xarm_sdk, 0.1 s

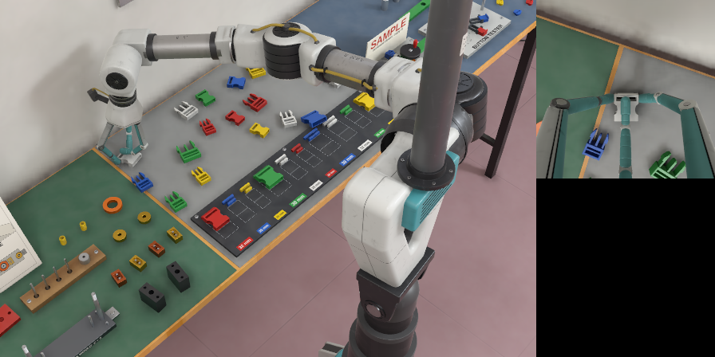R 732 3 11, 12 2 -99, -31 -95 -6, 34, tips 0 -26 199, 23 16 199, 14 -8 183. Camera -310 765 1362, 41 -51 -76, -79 -61 -1
arm.set_servo_cartesian([732.0, 3.3, 10.9, -176.7, -6.0, -18.6])
arm.set_gripper_position(166)
arm.move_thumb(0.0, -26.5, 199.1)
arm.move_index(23.4, 15.9, 199.4)
arm.move_middle(13.6, -7.9, 183.1)

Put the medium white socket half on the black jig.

arm.set_servo_cartesian([732.1, 3.3, 11.0, -176.6, -6.0, -18.6])
arm.set_gripper_position(94)
arm.move_thumb(0.0, -20.5, 197.5)
arm.move_index(15.6, 4.1, 196.5)
arm.move_middle(13.4, -8.0, 183.1)
